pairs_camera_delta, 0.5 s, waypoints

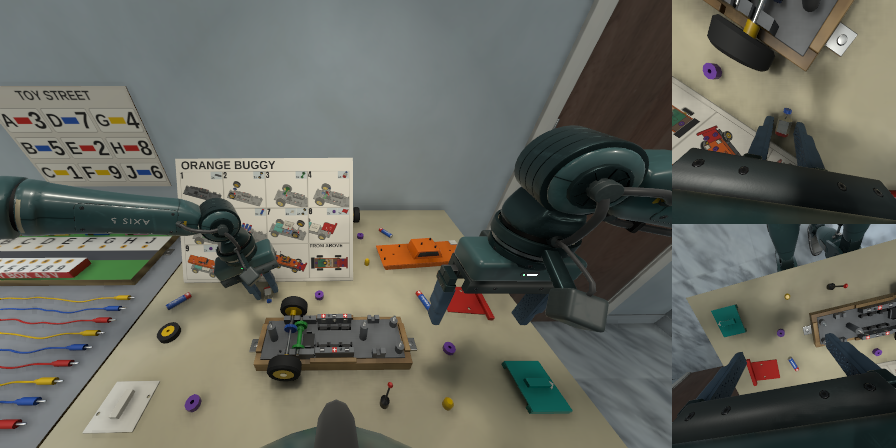R 198 124 310, 0 81 58, -100 0 0, 110. L -161 151 513, 19 76 62, -92 36 -15, 29. Base. Head 0 35. Camera 442, 0 -82 -57

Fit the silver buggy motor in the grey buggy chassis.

R: position x=+0 y=+0 z=+0 | L: position x=+1 y=+4 z=+4 rotation rx=+0.1 ry=+0.4 rz=+0.2 grip=-20 | base forward=+0 left=+0 turn_left=+0.0 | head pan=+0.2 tilt=+0.0
